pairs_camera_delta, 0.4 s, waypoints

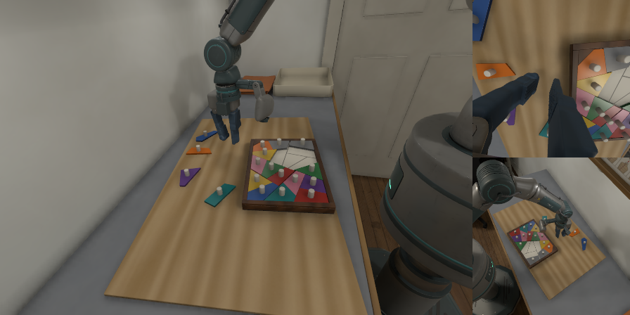R -7 -59 680, 10 81 58, 88 20 -44, 23. Base. Camera 428, -8 -80 -59

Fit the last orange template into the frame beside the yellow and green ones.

position x=-111 y=-2 z=+45 rotation rx=+0.4 ry=-1.9 rz=-0.2 | base forward=+0 left=+0 turn_left=+0.0
